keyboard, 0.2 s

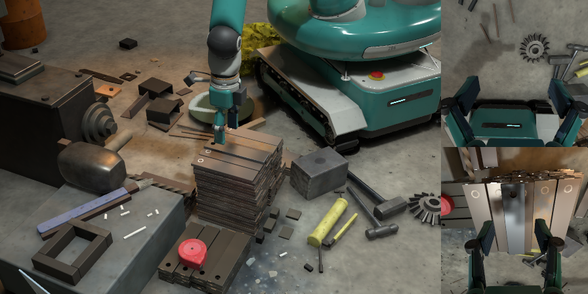R -4 691 992, 0 100 0, 44 0 90, 60. L 613 644 956, 0 100 0, -92 0 -39, 96. Camera 929, -2 60 80, 100 3 0

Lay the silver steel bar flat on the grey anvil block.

R> d14 f17 s7 x3
